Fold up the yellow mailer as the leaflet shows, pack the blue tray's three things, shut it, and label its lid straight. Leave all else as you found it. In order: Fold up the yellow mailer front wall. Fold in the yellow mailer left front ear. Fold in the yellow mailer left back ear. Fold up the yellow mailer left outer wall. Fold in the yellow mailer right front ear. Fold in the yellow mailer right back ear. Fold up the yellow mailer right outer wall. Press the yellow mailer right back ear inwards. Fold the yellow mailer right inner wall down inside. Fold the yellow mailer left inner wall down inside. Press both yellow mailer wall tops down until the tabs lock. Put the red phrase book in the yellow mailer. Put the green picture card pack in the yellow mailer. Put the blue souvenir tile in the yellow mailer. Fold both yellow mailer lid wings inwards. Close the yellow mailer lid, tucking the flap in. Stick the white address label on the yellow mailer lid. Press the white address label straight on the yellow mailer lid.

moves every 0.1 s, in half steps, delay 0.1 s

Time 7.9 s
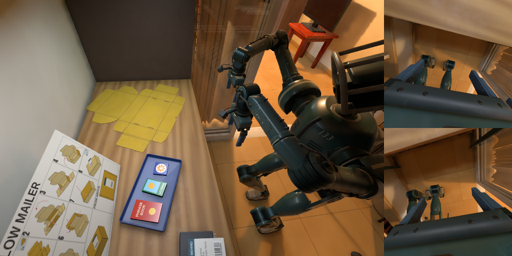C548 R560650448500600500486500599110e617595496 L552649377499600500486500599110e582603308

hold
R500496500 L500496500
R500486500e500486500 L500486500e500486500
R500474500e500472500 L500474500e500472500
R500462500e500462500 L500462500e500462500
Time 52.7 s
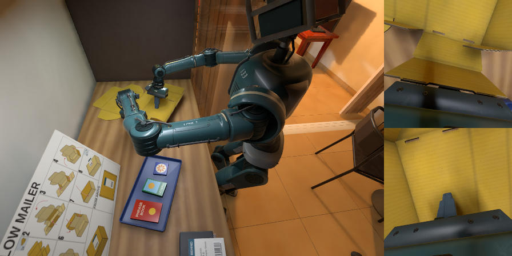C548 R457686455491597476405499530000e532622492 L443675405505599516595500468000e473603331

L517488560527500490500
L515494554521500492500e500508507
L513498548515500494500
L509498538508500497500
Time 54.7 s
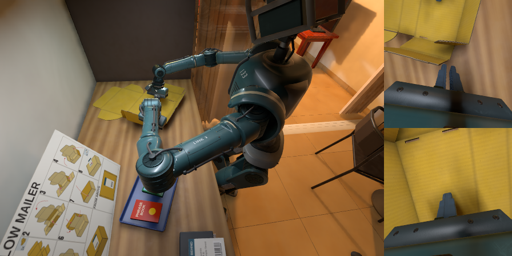C548 R457686455491597476405499530000e532622493 L465665397488592536592524470014e483601305

L554496570499498518532
L547500587500498517500
L547502590500498517500e456510609
L542506591500498517500
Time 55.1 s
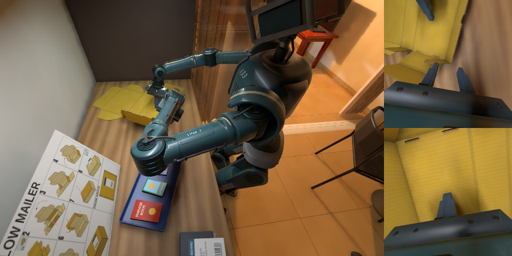C548 R457686455491597476405499530000e532622493 L478664412475590536589536471050e478603316

L534514589499500518500
L514534587500500517500
L495552578499498516493
L484552549500498510500
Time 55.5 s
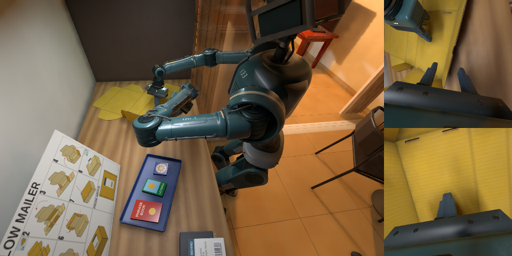C548 R457686455491597475405499530000e532622493 L484668431462586536583548472050e472607342

L479544523501500504493
L475540506500500500493
L476538505499500498493
L485524503502500499496
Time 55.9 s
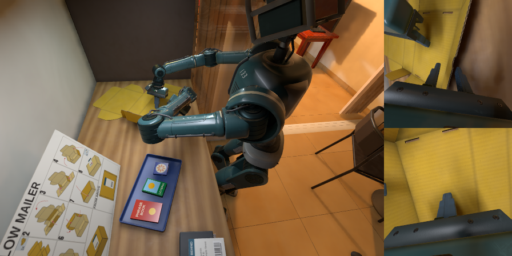C548 R457686455491597476405499530000e532622493 L480678436459584535582551472033e473613349

hold
hold
L496502501499500498493
hold
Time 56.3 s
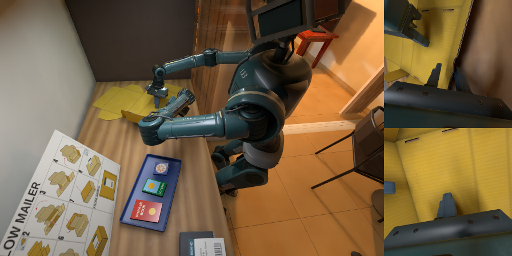C548 R457686455491597475405499530000e532622493 L479679436460584536582551473028e473615349

L497502502500500500493
L498504501
L498504501500500500493
hold
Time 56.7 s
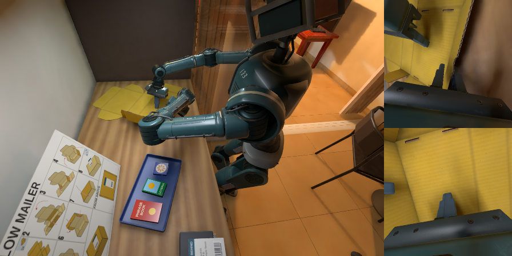C548 R457686455491597475405499530000e532622493 L479679436459584536582551473014e473615349

L497502500499500498496
hold
L496502501500500500497
hold
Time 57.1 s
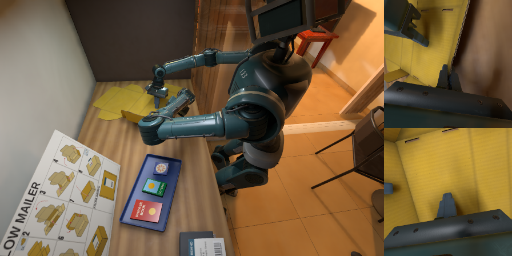C548 R457686455491597475405499530000e532622493 L480679436460584535582550472003e473614349

hold
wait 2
R513494518 L497502502500500500504
R520458537e520474540 L498502501
R522430543 L514502492498498494500
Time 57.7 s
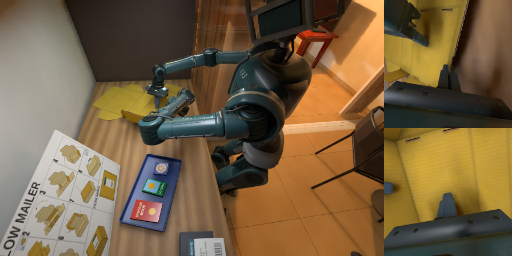C548 R458686456492597476405500530000e532622494 L479679436460584535582551472003e473614349

R529430536 L530500480496496488500
R529436533 L537500475497496485500e498494491
R533442531 L537500475497498485500
R558464522505498496500 L537500475497498485500
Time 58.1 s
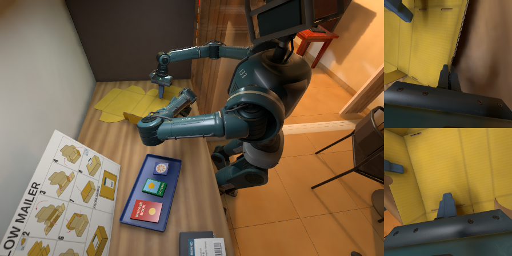C548 R463671464492597476405500530000e538615504 L484679433464588533585545473003e473614348

R584488510512498496500 L537500475497496485500
R597500503514498495500e552490544 L537500475497496485500
R598502502514498495500e551488539 L532502476497496485500
R595502504514498495500e551490535 L519516486497498490500
